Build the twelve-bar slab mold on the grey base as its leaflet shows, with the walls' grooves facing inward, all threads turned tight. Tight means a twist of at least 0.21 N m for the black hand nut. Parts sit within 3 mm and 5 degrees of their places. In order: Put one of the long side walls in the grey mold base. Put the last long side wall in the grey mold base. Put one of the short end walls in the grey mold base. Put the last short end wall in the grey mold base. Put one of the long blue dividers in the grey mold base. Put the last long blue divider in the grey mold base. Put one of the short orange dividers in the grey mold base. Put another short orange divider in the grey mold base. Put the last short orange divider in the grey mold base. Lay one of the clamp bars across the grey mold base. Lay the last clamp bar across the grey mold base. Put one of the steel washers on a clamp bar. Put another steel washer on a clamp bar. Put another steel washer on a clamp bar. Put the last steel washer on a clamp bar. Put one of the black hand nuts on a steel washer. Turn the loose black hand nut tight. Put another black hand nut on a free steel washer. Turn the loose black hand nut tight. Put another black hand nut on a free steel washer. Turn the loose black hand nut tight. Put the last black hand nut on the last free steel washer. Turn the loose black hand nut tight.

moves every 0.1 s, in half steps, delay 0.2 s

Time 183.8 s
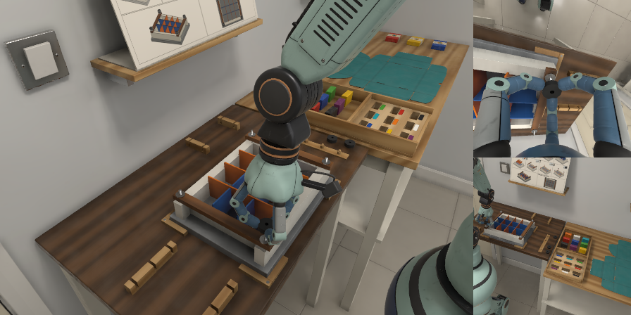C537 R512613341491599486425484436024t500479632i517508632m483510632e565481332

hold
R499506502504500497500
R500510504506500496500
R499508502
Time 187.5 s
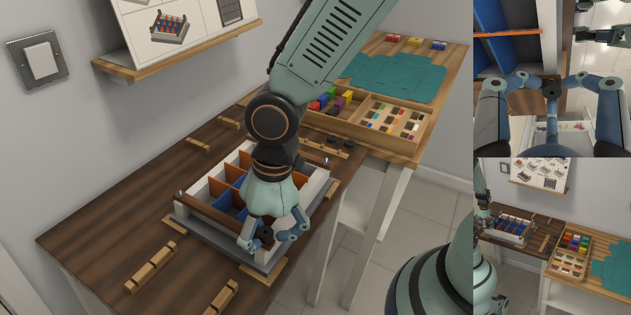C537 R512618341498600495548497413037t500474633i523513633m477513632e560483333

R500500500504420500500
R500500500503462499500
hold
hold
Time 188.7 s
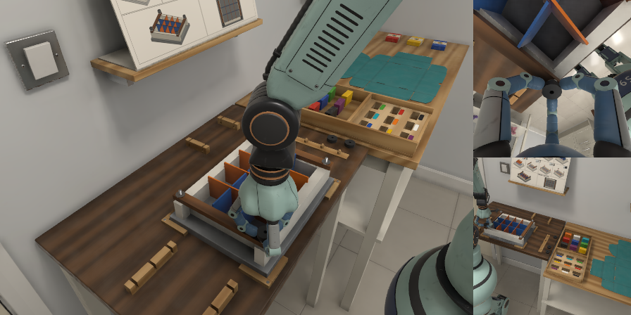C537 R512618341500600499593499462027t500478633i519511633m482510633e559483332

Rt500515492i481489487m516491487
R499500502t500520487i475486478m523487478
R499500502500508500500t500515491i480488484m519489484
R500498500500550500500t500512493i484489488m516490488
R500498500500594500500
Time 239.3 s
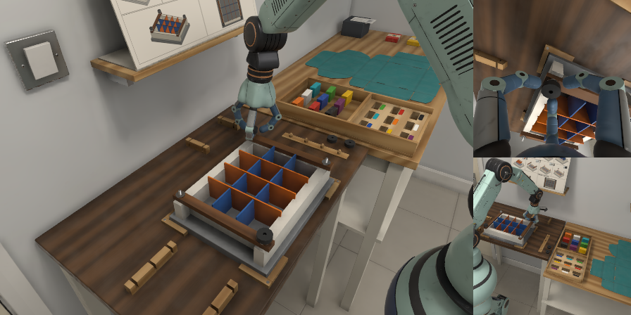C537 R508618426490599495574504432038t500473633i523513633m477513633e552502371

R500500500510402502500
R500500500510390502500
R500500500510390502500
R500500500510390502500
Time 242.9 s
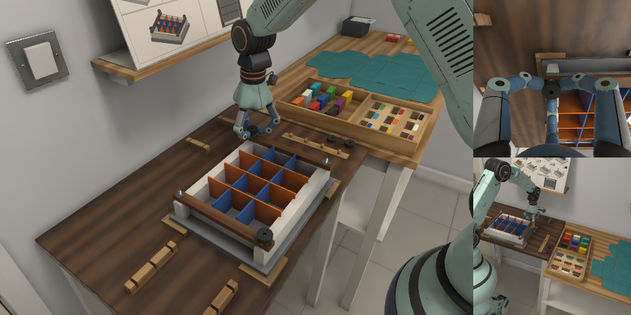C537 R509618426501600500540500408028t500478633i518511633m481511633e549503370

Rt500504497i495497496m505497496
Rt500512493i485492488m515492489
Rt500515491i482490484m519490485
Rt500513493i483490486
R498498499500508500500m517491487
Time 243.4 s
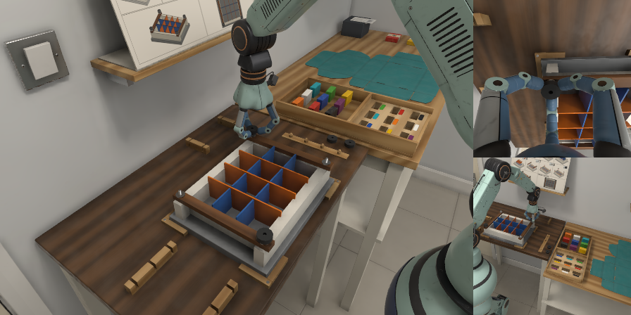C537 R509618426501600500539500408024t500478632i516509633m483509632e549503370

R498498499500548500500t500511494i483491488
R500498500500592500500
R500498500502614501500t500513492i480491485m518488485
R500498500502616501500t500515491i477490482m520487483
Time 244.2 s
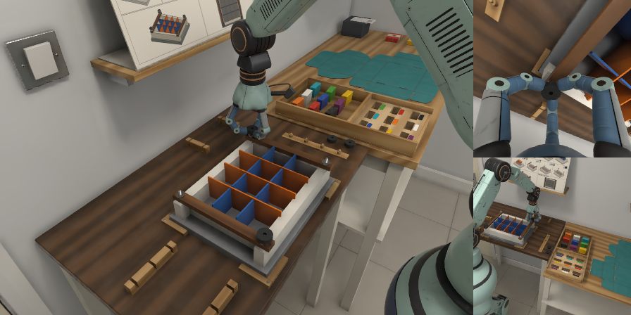C537 R508618426501600500441501419022t500480631i516508631m484510631e549503370

R502498501499618502500
R502498501501618503500
R502498501502616501500
R503498499500616500500
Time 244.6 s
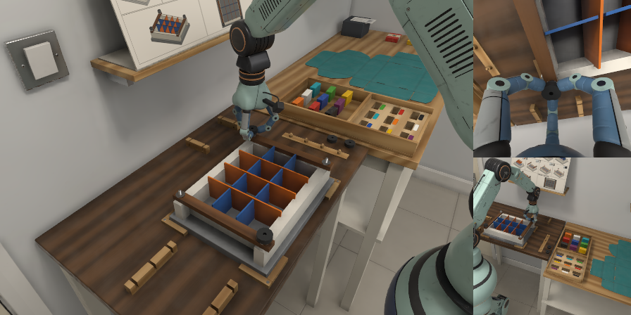C537 R508619426501600500400501495022t500480631i516508631m484510631e549504370

R503498499499618502500
R503498499502616501500
R503498499502618501500
R504498497502616501500t500515490i475490481
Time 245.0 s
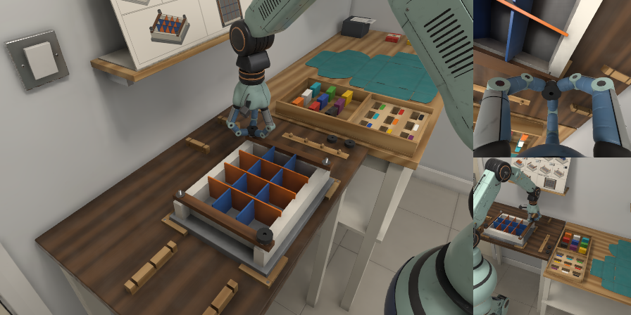C537 R508619426501600500433501574022t500480631i516508631m484510631e549504370

R504498497502618501500
R504498497502616501500
R504498497501618503500
R502498496501618503500
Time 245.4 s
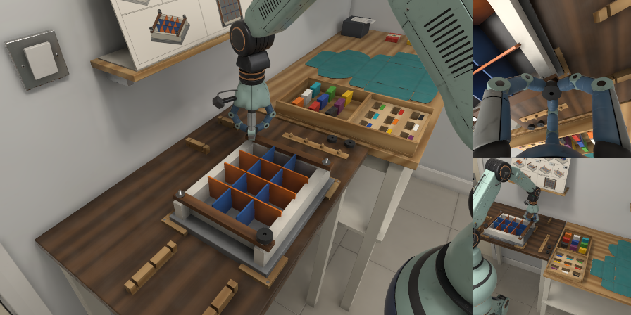C537 R508619426502600500515500599022t500481631i516508632m484511631e548504370

R502498496500616500500
R502498496500616500500i475491480m522485480
R502498496502618501500
R502498496502618501500
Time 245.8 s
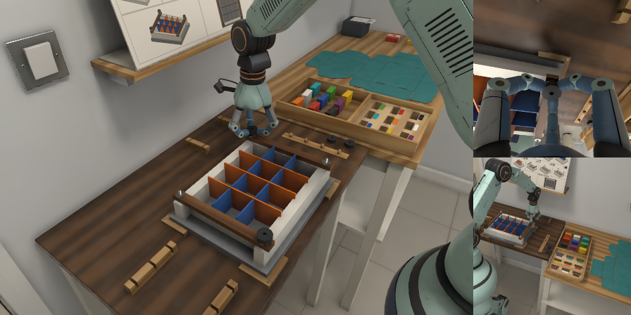C537 R508619426501600500586499551022t500480631i516508632m484511631e549504370

R500498496500616500500
R500498496500608500500
R499498497500568500500
R499498497
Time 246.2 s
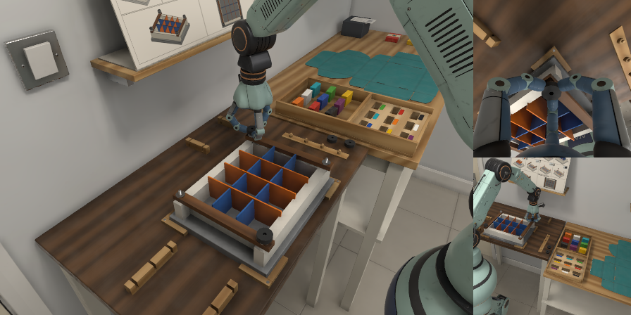C537 R509619426501600500594499465022t500480631i515509632m484510631e549504370

R499498497500504500500
hold
hold
Rt500512493i480493486m518488486
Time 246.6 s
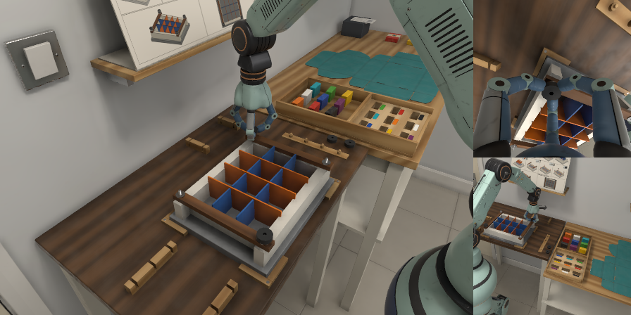C537 R509619426501600500578499438022t500480631i515509632m484510631e549504370

Rt500504498i492497496m507495496
Rt500499500i501500500m499500500
Rt500497500i502501500m498501500
Rt500495500i503502500m496502500
Rt500494501i506504500m495503500
Ri506505499m495502500
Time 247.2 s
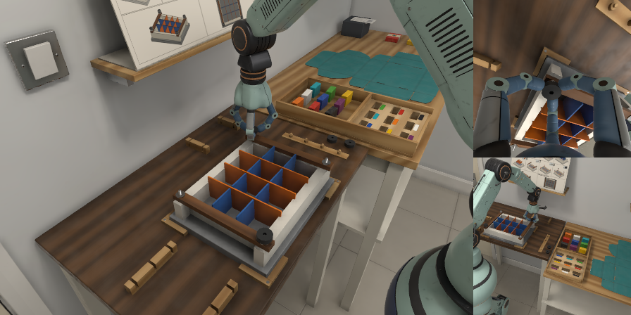C537 R509618426501600500578499438026t500478632i518509633m482511632e549503370

Rt500499501i505503500
Ri501501500m499500500
hold
R500500500500492500500
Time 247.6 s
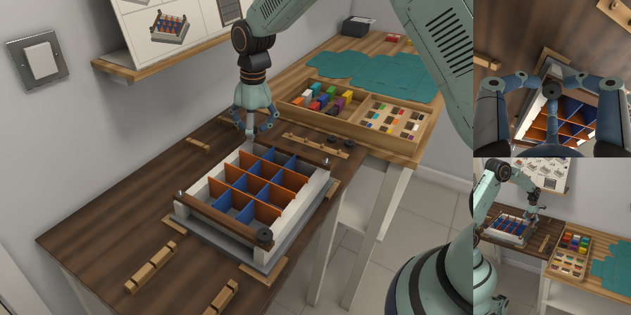C537 R508618426501600500579499438038t500472633i523514632m477513632e549503370

R500500500500450500500
R500500500500406500500
R500500500501388498500
R500500500501384498500
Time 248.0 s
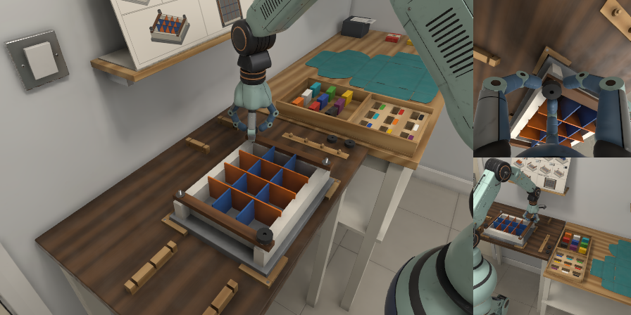C537 R508618426501600500588499452037t500474633i523513632m477513632e549503370

R500500500498382499500
R500500500498384499500
R500500500498384499500
R500500500498382499500
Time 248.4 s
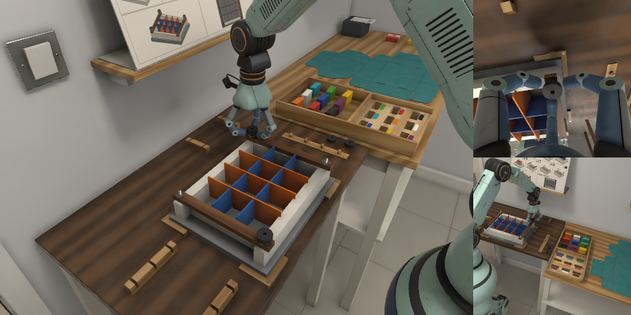C537 R508618426501600500593499537037t500474633i523513632m477513632e549503370

R500500500498386499500
R500500500498386499500
R500500500498384499500
R500500500500384500500
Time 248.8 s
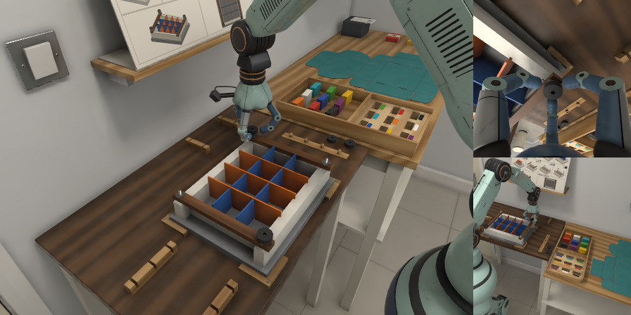C537 R508618426502600500531500595037t500474633i523513632m477513632e549503370

R500500500500382500500
R500500500498384499500
R500500500498384499500
R500500500498384499500
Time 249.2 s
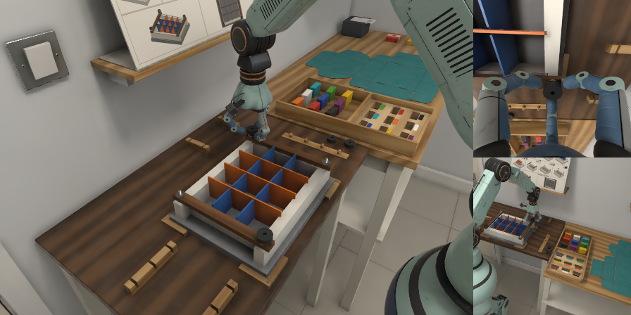C537 R508618426501600500445500584037t500474633i523513632m477513632e549503370

R500500500499382497500
R500500500501384498500
R500500500500384500500
R500500500498384499500
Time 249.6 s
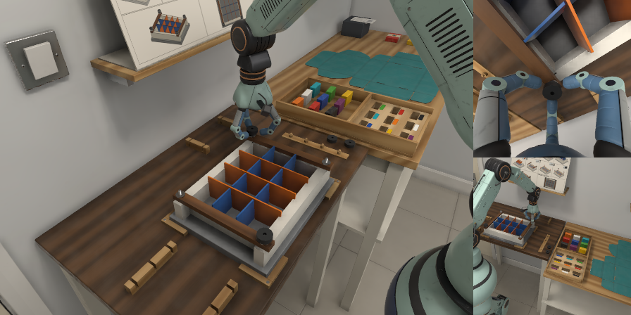C537 R509618426502600500401502510037t500474633i523513632m477513632e549503370

R500500500498384499500
R500500500498382499500
R500500500500384500500
R500500500500384500500
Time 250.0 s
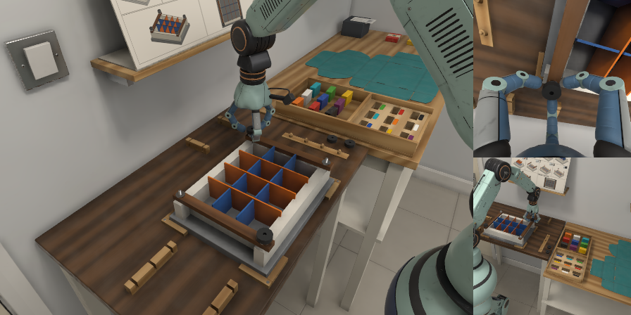C537 R508618426501600500430501429037t500474633i523513632m477513632e549503370

R500500500501384498500
R500500500501394498500
R500500500498432499500
R500500500498476499500
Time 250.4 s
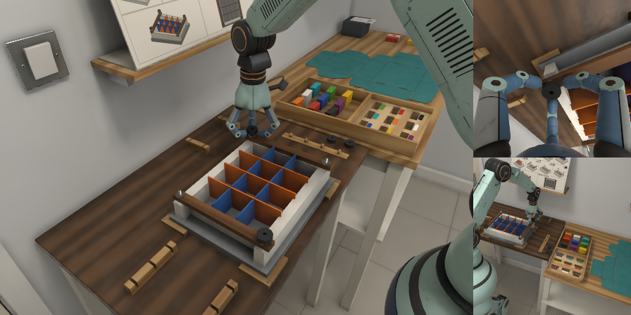C537 R508618426501600500510500401037t500474633i523513632m477513632e549503370

R500500500500496500500
hold
Rt500505500i496498500m504498500
hold
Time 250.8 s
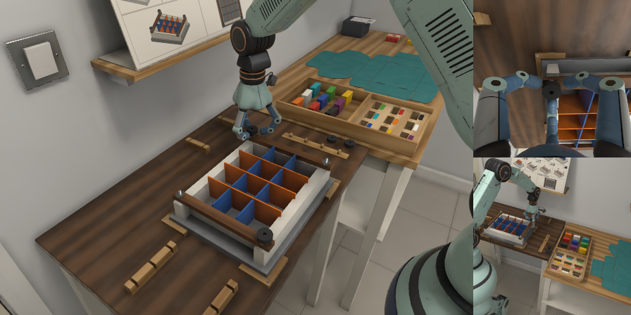C537 R508618426501600500540500408037t500474633i523513632m477513632e549503370

Rt500505500i496497500
Rt500503500i496497500m504498500
Rt500498500i496497500m504498500
Ri496498500m504498500
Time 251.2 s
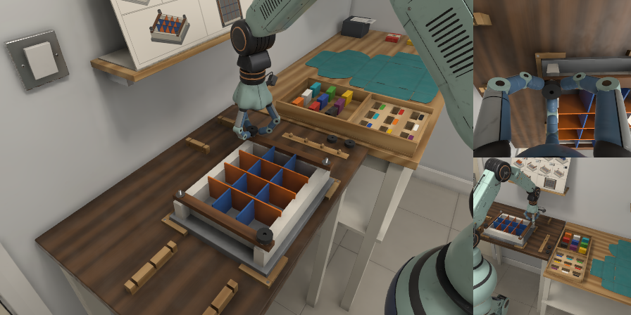C537 R508618426501600500540500408028t500478633i519511632m481511632e549503370

Rt500503498i496498498m504497498
Rt500512493i486493490m513492490
Rt500518488i478488481m521488481
Rt500518488i477487479m524487479
R500498500500508500500t500514492i481489485m519489486
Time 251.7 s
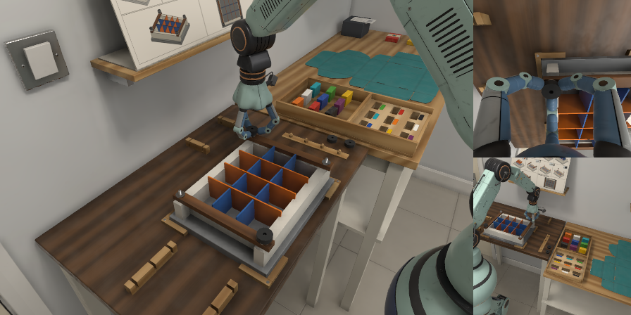C537 R508618426501600500540500408024t500479632i517509632m483510632e549503370

R500498500500550500500t500511494i484490488m516491489
R502498501502594501500
R502498501502612501500t500513493i483490487m517490488
R502498501502616501500t500514491i481489485m519489485
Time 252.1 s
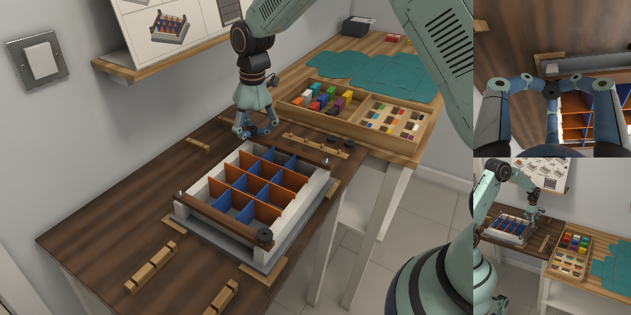C537 R508619426502600500524500403022t500480631i516509631m484510631e549504370

R502498501499616502500t500516489i479488482m521488482
R503498499499616502500t500517489i478487481m522487481
R503498499502618501500
R503498499502616501500
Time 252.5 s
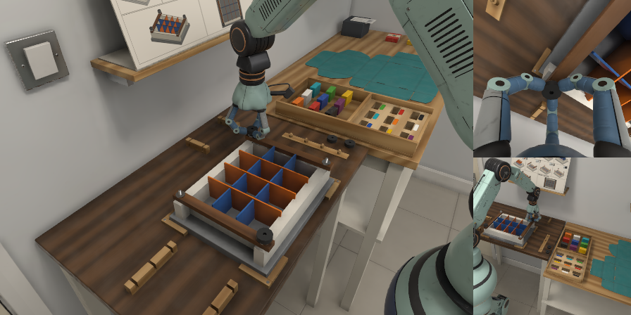C537 R508619426501600500442501418022t500480631i516509631m484510631e549504370

R503498499500618500500
R503498499500616500500
R503498499502616501500
R502498496501618503500
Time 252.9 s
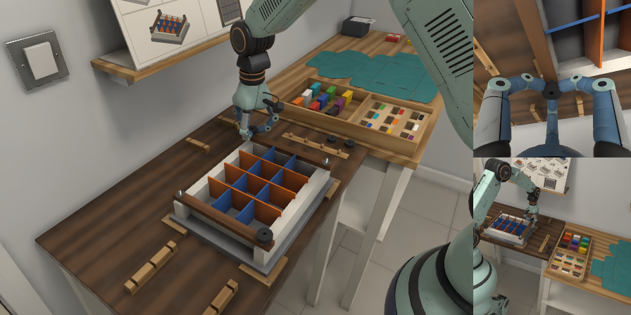C537 R508619426502600500400502494022t500481631i515510631m484510631e548504370

R502498496501616503500
R502498496502618501500
R502498496502616501500
R501498498502618501500
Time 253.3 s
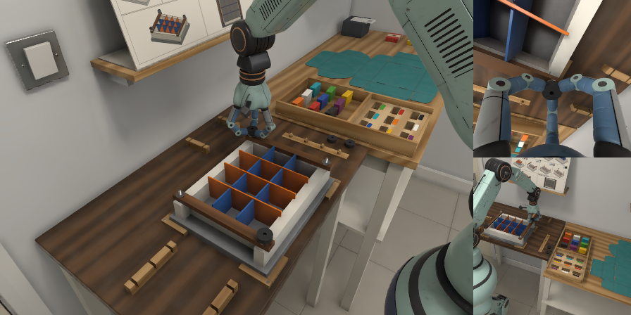C537 R508619426501600500433501574022t500481631i515510631m484510631e549504370

R501498498499618502500
R501498498501616503500
R501498498502616501500
R499498497502618501500
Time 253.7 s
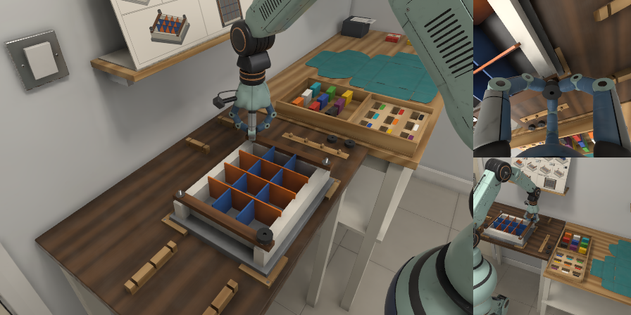C537 R508619426501600499516500599022t500481631i516510631m484510631e549504370

R499498497502616501500
R499498497500616500500
R501498498500616500500
R501498498502616501500
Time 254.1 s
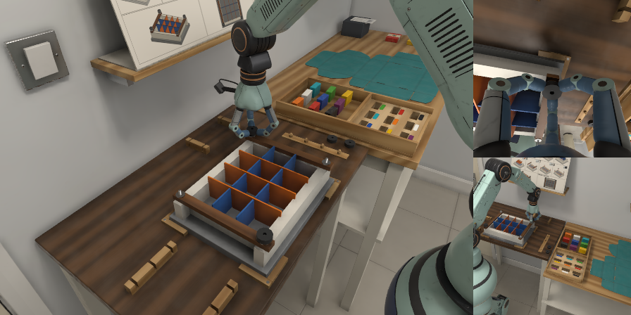C537 R509619426501600500587499550022t500481631i516510631m484510631e549504370

R500498500502618501500t500516489m523488481
R500498500500608500500
R500498500501568498500
R500498500501524498500
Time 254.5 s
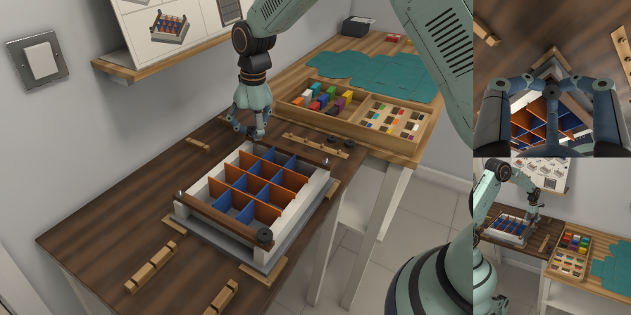C537 R508619426501600500594499465022t500481631i516510631m484510631e549503370

Rt500515490i479488483m520487483
Rt500511493i484490488m514488489
Rm513488489
hold
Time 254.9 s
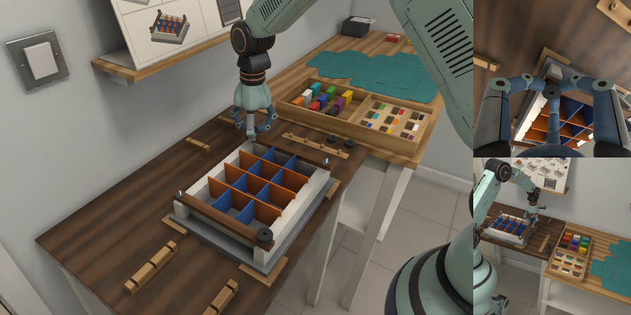C537 R508619426501600500579499438021t500480631i515510631m486512631e549504370

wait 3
R500496500t500506497i491495495m507494495
Rt500500499i499500500m501500500
Rt500498500i502501500m499501500
Rt500496499i503502499m497502499
Rt500494500i506503499m494502499
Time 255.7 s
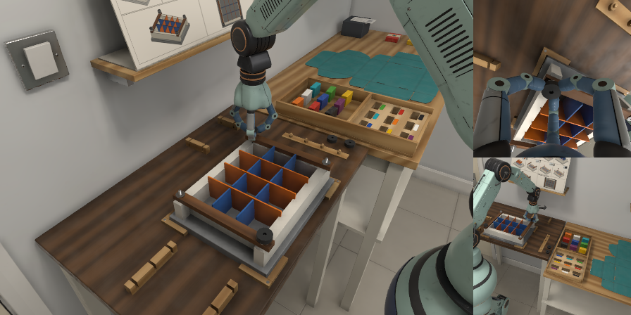C537 R509619426501600500579499438023t500479632i516510632m485512632e549503370

Ri506503500m493501500
Rt500498501i504502501
Rm497500501
hold
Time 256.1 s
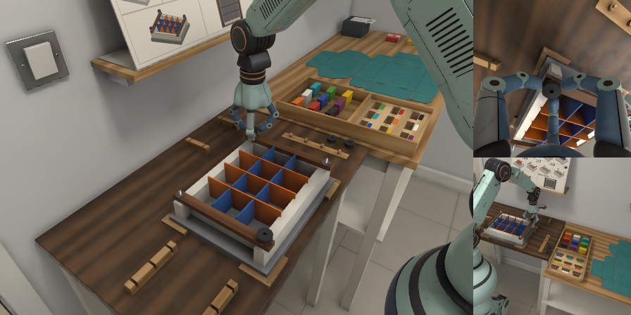C537 R509618426501600500579499438034t500473632i521513632m480514631e549503370

hold
R500502500500474500500
R500502500500426500500
R500500500498394499500
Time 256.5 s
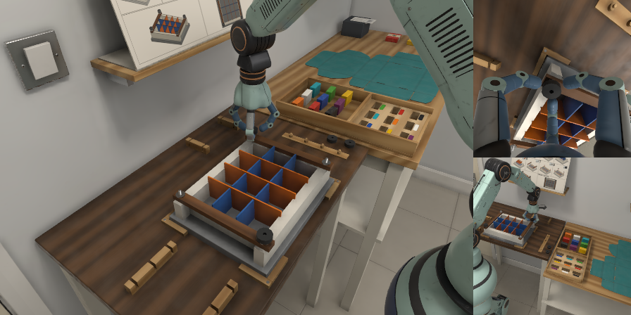C537 R509618426501600500580499440037t500473632i523514633m477514632e549503370

R500498500498384499500
R500500500498382499500
R500500500498384499500
R500500500498382499500
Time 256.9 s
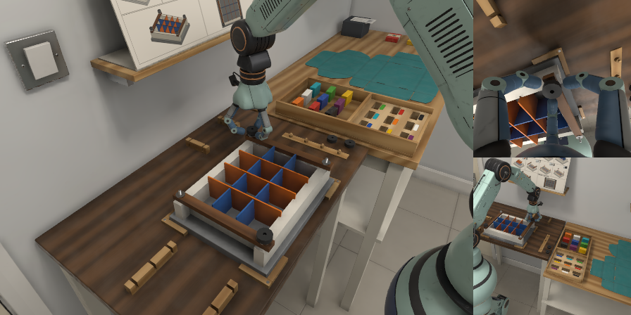C537 R509618426501600500599499514037t500473632i523514633m477514632e549503370

R500500500500382500500
R500500500500384500500
R500500500498384499500
R500500500498384499500
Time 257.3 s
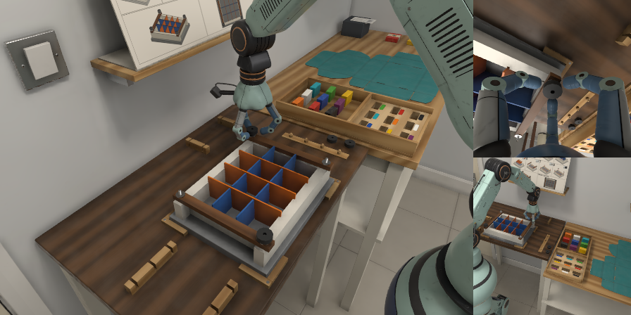C537 R509618426501600501551499586037t500473632i523514633m477514632e549503370

R500500500498382499500
R500500500498382499500
R500500500498384499500
R500500500498384499500
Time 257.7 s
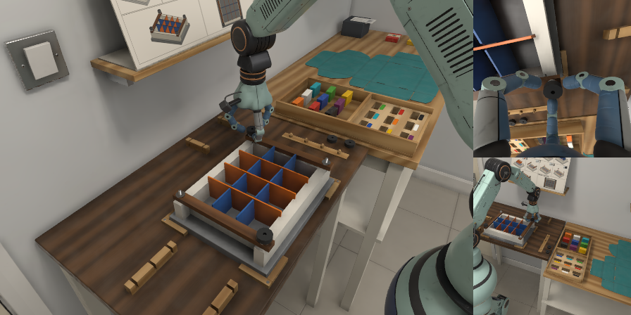C537 R509618426501600500465500593037t500473632i523514633m477514632e549503370

R500500500498382499500
R500500500500384500500
R500500500500384500500
R500500500501384498500
